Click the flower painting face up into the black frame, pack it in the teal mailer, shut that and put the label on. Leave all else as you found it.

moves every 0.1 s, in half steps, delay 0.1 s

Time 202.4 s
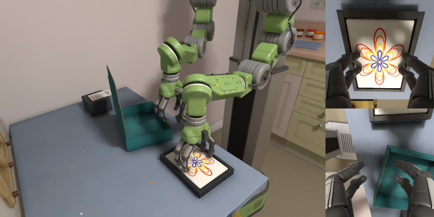C530 R497610433496600506417500443064t518460647i518540647m482540647r482460647e529562499 L515625383500600499582501557088t518555647i518450647m482450647r482552647e574573433

L505544504i500489499m500492499r500505500
L505550504i500488499m500494499r500505501
Li500486500m500499500
Li500484500m500502500r500504502
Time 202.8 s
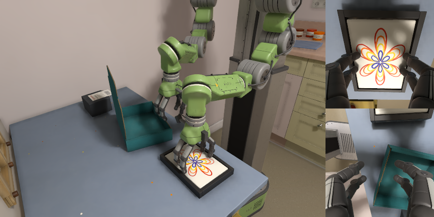C530 R498610433496600505417500444064t518460647i518540647m482540647r482460647e529562499 L515626383500600499582501557089t518556646i518452646m482441646r482555645e573573432

Lt500499501i500483500m500503500
Li500482500
L507548505t500498501i500480500r500505503
L507536505i500479499m500503500
L507526505i500477499
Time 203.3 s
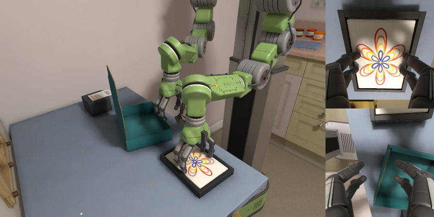C530 R498610433496600505417499444064t518460647i518540647m482540647r482460647e529563499 L515625383500600499582501557089t518556647i518451646m482444646r482554646e573573432

L512520505i500479498e514514510
L519510506t500501500i500490499m500500501r500507501e518512513
L520492503i500492498r500509500e516504510
R505498497 L515470499t500497499i500496498m500504500r500504499
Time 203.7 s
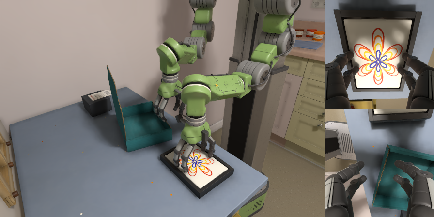C530 R497610433496600506417500444064t518460647i518540647m482540647r482460647e529563499 L516625384502600500582498557104t518555647i518435647m482443646r482553648e573573433

R518500479 L518458484t500491499i500509500m500511500r500494498
R533504460 L527460466496500502500t500489500i500514501m500511500r500492499
R541506440 L542474442495500498500i500515501m500512500r500490499
R540510430 L554484422495500496500i500513500m500505500r500489500
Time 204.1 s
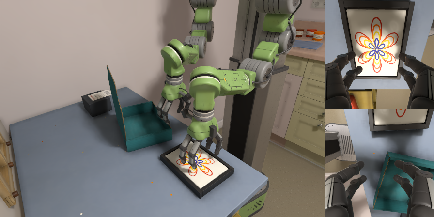C530 R501611427496600506417500444064t518460647i518540647m482540647r482460647e530561496 L521618378500600499582500557087t518546647i518443646m482454647r482550647e575571432

R514514436 L560490412495500496500t500499500i500513500m500505500r500495500
R482516453 L559492415494500497500t500498500i500511500r500495500
R463516468 L548492432494500497500t500496500i500506500
R461514477 L536492452t500500499i500504500
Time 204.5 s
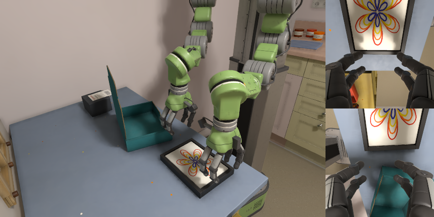C530 R502614414496600507417501444064t518460647i518540647m482540647r482460647e529558485 L534616361503600496582500557070t518543647i518457646m482459647r482542647e575570426

R477508490498498501500 L519494476496500497500t500499500m500502500r500498500
R490502498 L508498494t500495499i500509499m500508499r500492499
Lt500498500i500501500m500499500r500499500
Lm500498500r500501500
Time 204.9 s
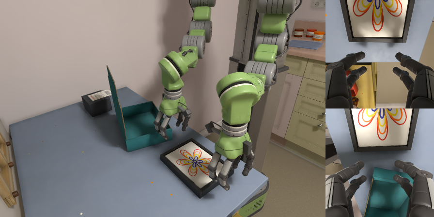C530 R498615411496600506418500443064t518460647i518540647m482540647r482460647e526557481 L537616356504600495582499557060t518539646i518463646m482464646r482537646e575570423

hold
hold
hold
R502498504
R503498505
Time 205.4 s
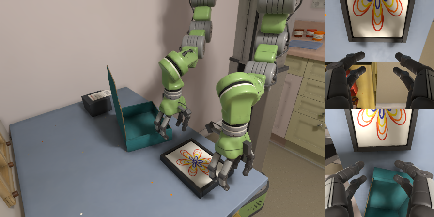C530 R498615411496600506418500443064t518460647i518540647m482540647r482460647e526557481 L537616356504600494582500557063t518540646i518461646m482461646r482539646e575570423

hold
hold
hold
R495518498 L496516500500498500500
R489538497e495502494 L491536500e495522496
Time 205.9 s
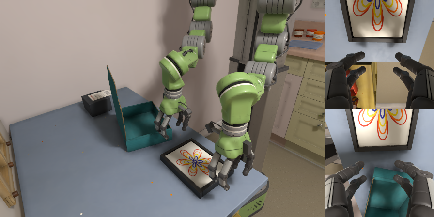C530 R498615412496600506418500443064t518460647i518540647m482540647r482460647e526557481 L537616356504600494582500557063t518540646i518461646m482461646r482539646e575570423

R489546497499498498500 L494544501500498500500
R495542498 L496540502
R499536498 L497534504
R503532501 L499530507
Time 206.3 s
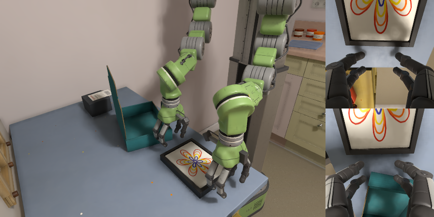C530 R496624410497600506418501442064t518460647i518540647m482540647r482460647e525559480 L535624355505600495581499558063t518540646i518461646m482460646r482539646e574574423

R507518496 L497516511
R511506490 L492504515
R511498487 L490500516
R511496490 L490496516
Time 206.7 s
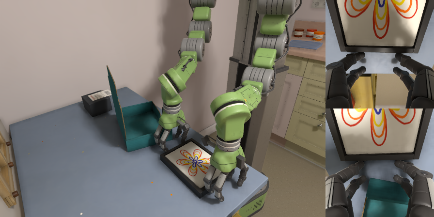C530 R497628409497600506418500442064t518460647i518540647m482540647r482460647e525559478 L534628357504600494581500558063t518540646i518461646m482460646r482539646e575576424

R509478491 L491478514
R509458491 L493458513i500499500
R509436491 L494442510
R510428493 L495436512
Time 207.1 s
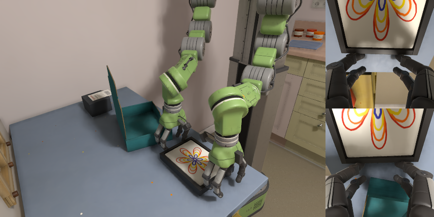C530 R497625409496600507418501443064t518460647i518540647m482540647r482460647e525558478 L534624358505600494581500559063t518540646i518461646m482460646r482539646e574574424

R510428493 L495436512t502500500
R510436493t502500500 L494442510
R509456491 L494464510
L492486511
